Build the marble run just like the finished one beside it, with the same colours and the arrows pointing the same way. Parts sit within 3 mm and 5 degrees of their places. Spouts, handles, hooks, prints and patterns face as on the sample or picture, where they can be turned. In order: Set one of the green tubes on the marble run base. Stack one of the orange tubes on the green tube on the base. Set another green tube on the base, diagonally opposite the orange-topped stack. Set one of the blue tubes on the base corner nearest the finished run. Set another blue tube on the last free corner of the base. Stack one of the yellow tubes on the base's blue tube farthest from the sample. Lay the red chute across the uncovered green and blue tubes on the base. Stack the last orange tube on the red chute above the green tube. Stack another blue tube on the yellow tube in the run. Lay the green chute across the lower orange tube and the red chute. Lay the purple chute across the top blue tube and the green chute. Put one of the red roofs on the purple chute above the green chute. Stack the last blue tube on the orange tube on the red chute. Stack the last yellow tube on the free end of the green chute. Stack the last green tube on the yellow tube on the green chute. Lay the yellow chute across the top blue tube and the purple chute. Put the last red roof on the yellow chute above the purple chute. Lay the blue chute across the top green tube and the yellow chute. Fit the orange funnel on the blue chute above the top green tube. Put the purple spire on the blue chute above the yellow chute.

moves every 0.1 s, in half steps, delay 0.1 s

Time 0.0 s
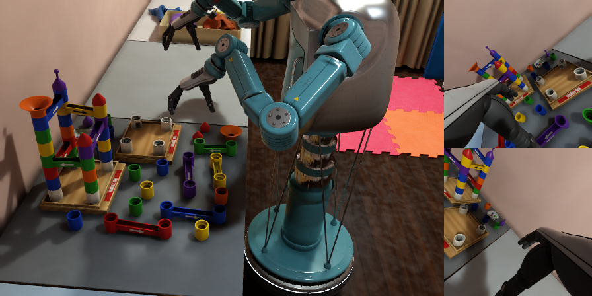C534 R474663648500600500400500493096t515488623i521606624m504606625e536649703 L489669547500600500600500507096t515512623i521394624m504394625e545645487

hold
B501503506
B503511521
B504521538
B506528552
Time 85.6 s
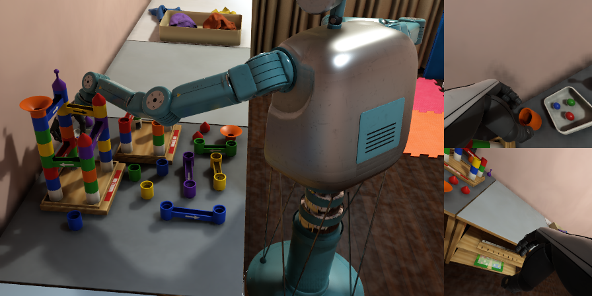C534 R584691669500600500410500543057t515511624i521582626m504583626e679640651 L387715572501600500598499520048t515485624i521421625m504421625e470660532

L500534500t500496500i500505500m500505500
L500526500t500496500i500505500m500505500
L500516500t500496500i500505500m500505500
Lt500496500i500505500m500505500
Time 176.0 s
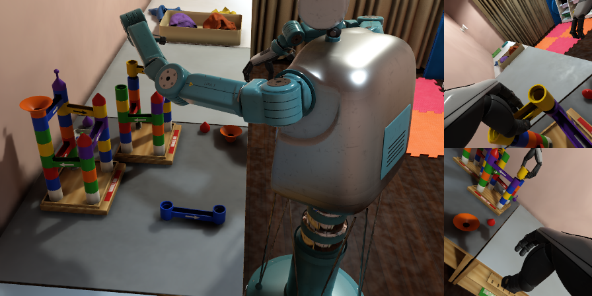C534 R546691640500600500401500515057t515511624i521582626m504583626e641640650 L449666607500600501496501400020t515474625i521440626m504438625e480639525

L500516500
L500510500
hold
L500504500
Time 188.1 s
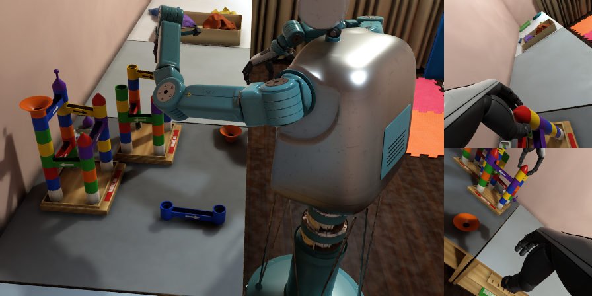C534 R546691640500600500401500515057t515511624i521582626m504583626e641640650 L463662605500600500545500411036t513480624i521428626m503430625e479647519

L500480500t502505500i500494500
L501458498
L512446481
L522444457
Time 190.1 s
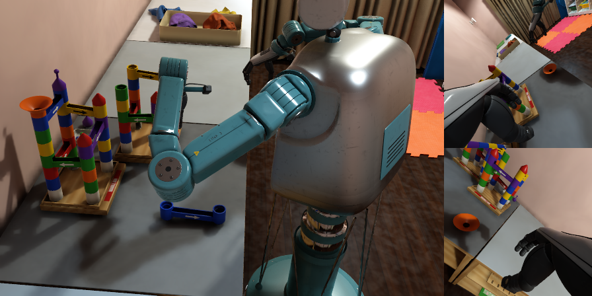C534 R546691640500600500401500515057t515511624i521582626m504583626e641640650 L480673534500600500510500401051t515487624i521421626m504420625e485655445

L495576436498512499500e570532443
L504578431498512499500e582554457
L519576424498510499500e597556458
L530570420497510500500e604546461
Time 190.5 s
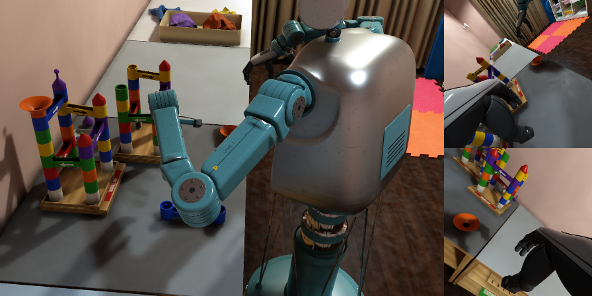C534 R546691640500600500401500515057t515511624i521582626m504583626e641640650 L478688520500600501501501400051t515487624i521421626m504420625e501660432

L539566422499510502500
L545564424
L546556432497504500500
L539546444
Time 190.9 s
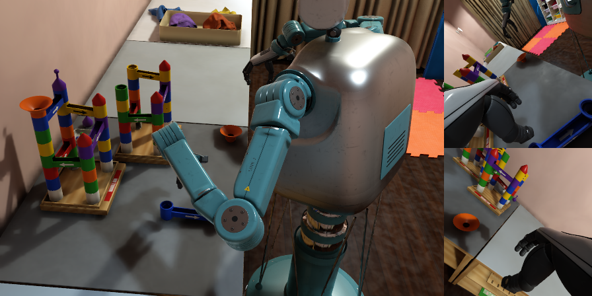C534 R546691640500600500401500515057t515511624i521582626m504583626e641640650 L486702504500600501495501400051t515487624i521421626m504420625e524669425

L529536462
L520528477
L511518488
L504510495
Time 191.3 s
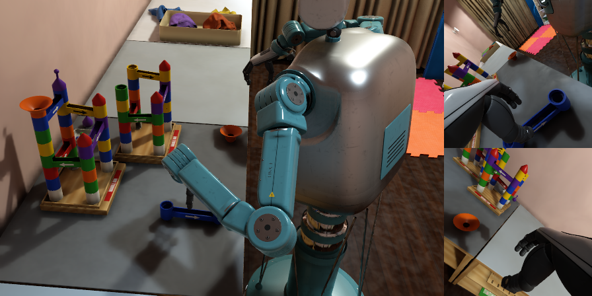C534 R546691640500600500401500515057t515511624i521582626m504583626e641640650 L492710495500600500494500400051t515487624i521421626m504420625e539670422

hold
hold
L500500500
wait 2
L500512500t500496500i501504500m500503500
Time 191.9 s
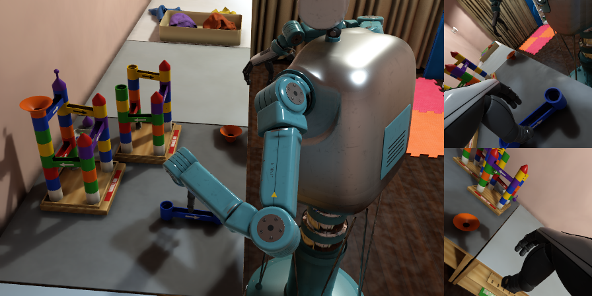C534 R546691640500600500401500515057t515511624i521582626m504583626e641640650 L493712494500600500494500400051t515487624i521421626m504420625e540670422

L502524501501500498500t500494500i501505500m500505500
L502530501i500505500
L500530500t500495500i500506500m500505500
L500530500t500496500i500506500m500505500
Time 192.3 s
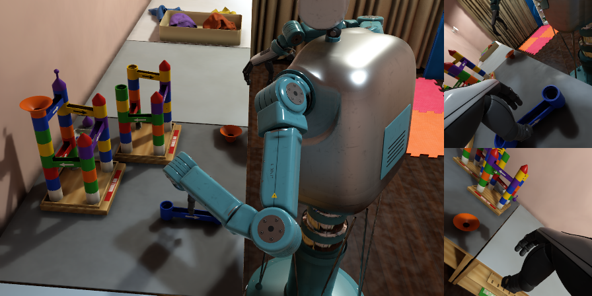C534 R546691640500600500401500515057t515511624i521582626m504583626e641640650 L493715494500600500494500400044t515483624i521424626m504423625e541671423

L500530500t500496500i500506500m500505500
L500524500t500496500i500506500m500505500
L500516500t500496500i500506500m500505500
L500512500t500496500i500506500m500505500
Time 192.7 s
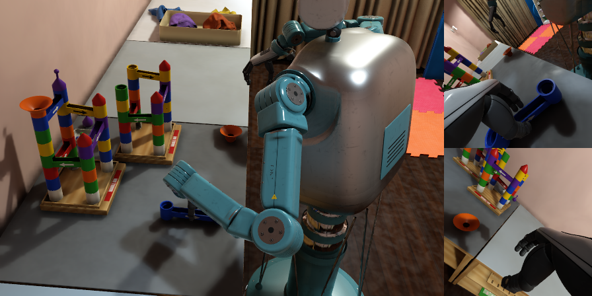C534 R546691640500600500401500515057t515511624i521582626m504583626e641640650 L493722494501600500494500400031t515477624i521432626m504430625e541672424

L500510500t500496500i500506500m500505500
L500506500t500495500i500506500m500505500
Lt499500500i500501499m500505500
L500502500i500501499m500505500
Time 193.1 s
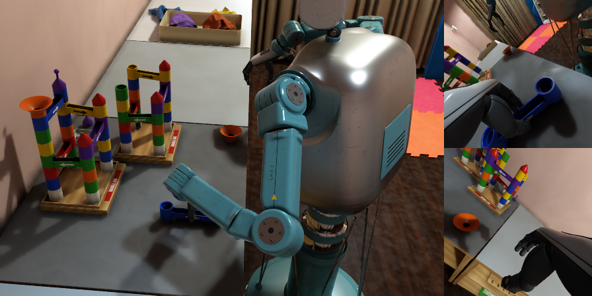C534 R546691640500600500401500515057t515511624i521582626m504583626e641640650 L493724494500600500494500400022t515474625i521438626m504436625e542673424

Lm500502500
Lt501493499i500505500m500500499
Lt501488497i499508498m500500499
Lt501487497i499508498m500501499
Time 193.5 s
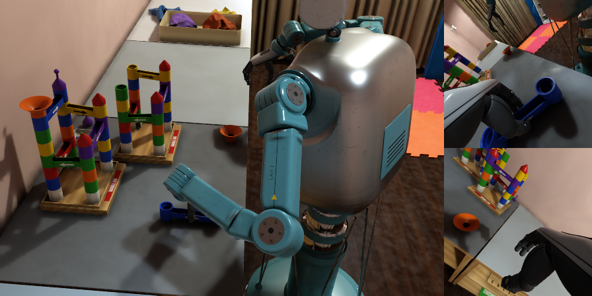C534 R546691640500600500401500515057t515511624i521582626m504583626e641640650 L493724494500600500494500400021t515475625i521439626m504438625e542673424

L500488500m500503499
L500468500
L494446508500498500500i500508497
L480434523500494500500
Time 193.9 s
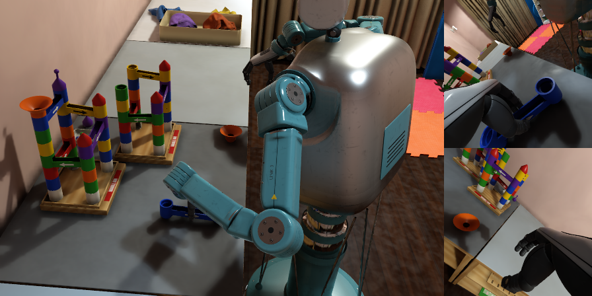C534 R546691640500600500401500515057t515511624i521582626m504583626e641640650 L493721494500600500494500400020t515473624i521439626m504438625e541672424

L462432541500488500500
L446442559500482500500
L437450568500478500500
L431452568500474500500e402502537
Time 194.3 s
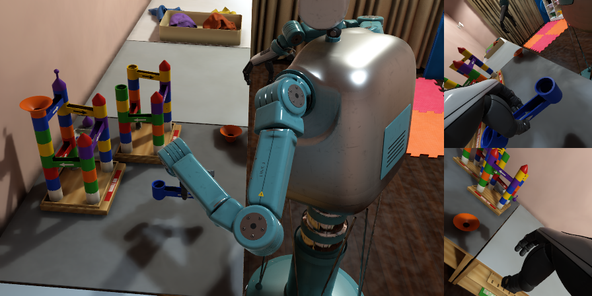C534 R546691640500600500401500515057t515511624i521582626m504583626e641640650 L486708502500600500502500400020t515473624i521439625m504438625e529671425

L432450564500472500500
L430446560502472501500
L432436551502470501500
L434426541502468501500
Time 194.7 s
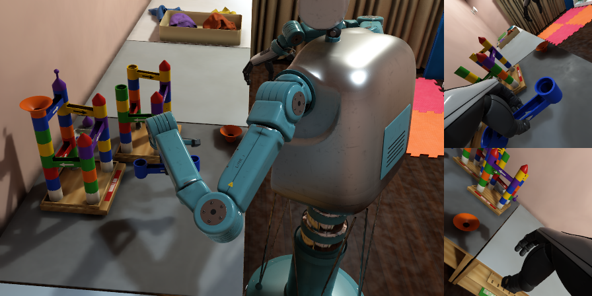C534 R546691640500600500401500515057t515511624i521582626m504583626e641640650 L471697516501600499521499402020t515473624i521439625m504438625e508669433

L441418528502468501500
L447410518502468501500
L452404511502466501500t502489498m500502499
L454402511502464501500e447462538
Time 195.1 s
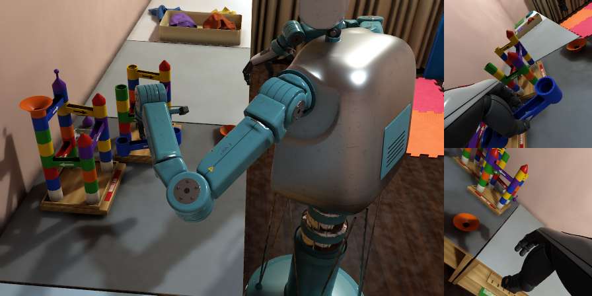C534 R546691640500600500401500515057t515511624i521582626m504583626e641640650 L458680522500600500543500410020t515473624i521439625m504438625e493661440

L458406519500462500500e445468554
L463412532500462500500e440472573
L464424548502462501500
L465440566502464501500e448472596
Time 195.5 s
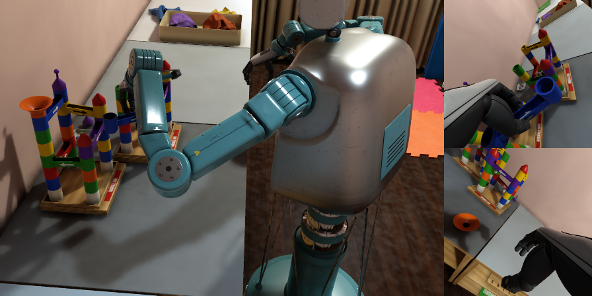C534 R546691640500600500401500515057t515511624i521582626m504583626e641640650 L450661526501600500566499425020t515473625i521439625m504438625e481654451

L470456580502464501500e456456589
L472468587500464503500e463452590
L473478592500462503500e472454591
L474488598502462501500e480464603
